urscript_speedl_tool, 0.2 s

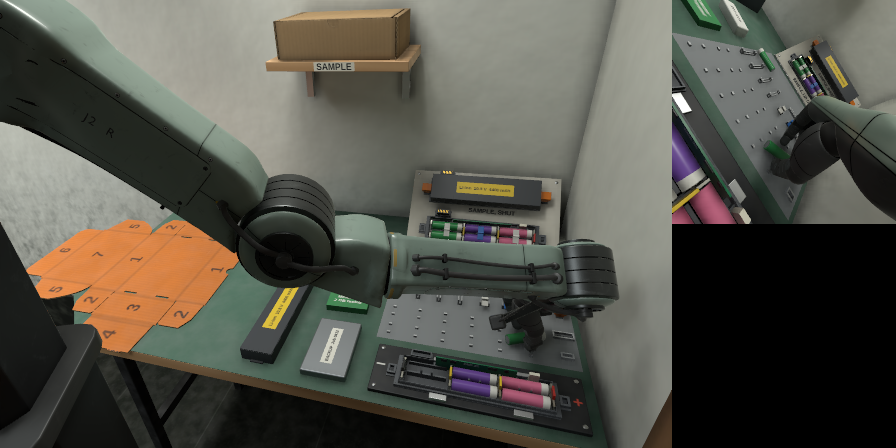R 285 553 537, 21 98 5, -7 -4 100, 15, tips 19 32 148, 20 80 150, 8 52 89, -13 48 79. Base. Camera 578, -3 51 86, 100 6 0

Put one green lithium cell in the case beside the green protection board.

speedl(in_tool([0.005, -0.003, 0.023, 0.00, 0.00, 0.00]), a=5)
rq_move(222)
set_thumb([0.000, 0.000, 0.000])
set_index([0.000, 0.000, 0.000])
set_middle([0.000, 0.000, 0.000])
set_ring([0.000, 0.000, 0.000])
set_base([0.000, 0.000, 0.00])
